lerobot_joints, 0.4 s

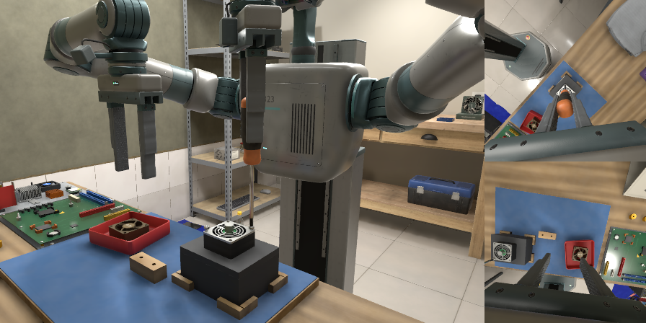R joints 109 31 -89 110 -72 94 -95, 531 -111 183, 0 0 -100, -10 -99 0, 74. L joints 112 32 -80 110 115 -103 -143, 500 123 264, 0 0 -100, 70 71 0, 29. Torso joints 572. Base. Camera 941 402 340, -81 -54 -23, -56 83 0
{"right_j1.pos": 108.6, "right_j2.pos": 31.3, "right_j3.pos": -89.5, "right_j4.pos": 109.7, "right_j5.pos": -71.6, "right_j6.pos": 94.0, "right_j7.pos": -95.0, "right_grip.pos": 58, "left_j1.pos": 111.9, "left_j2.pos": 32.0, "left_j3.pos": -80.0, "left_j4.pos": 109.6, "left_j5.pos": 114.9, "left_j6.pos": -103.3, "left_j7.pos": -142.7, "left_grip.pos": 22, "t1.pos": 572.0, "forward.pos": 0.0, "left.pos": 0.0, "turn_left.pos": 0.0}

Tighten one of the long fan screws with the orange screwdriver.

{"right_j1.pos": 108.6, "right_j2.pos": 31.3, "right_j3.pos": -89.5, "right_j4.pos": 109.7, "right_j5.pos": -71.6, "right_j6.pos": 94.0, "right_j7.pos": -95.0, "right_grip.pos": 58, "left_j1.pos": 117.8, "left_j2.pos": 32.8, "left_j3.pos": -87.4, "left_j4.pos": 109.1, "left_j5.pos": 117.8, "left_j6.pos": -98.2, "left_j7.pos": -96.2, "left_grip.pos": 0, "t1.pos": 572.2, "forward.pos": 0.0, "left.pos": 0.0, "turn_left.pos": 0.0}
